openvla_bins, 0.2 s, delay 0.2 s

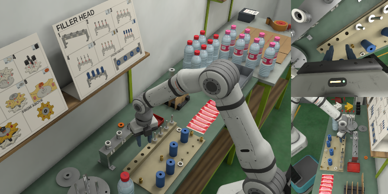R -5 198 1290, 1 78 63, 90 -28 33, 39. Base. Camera 1084, -1 -78 -63

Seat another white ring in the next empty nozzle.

164 145 133 129 140 137 91 128 128 128
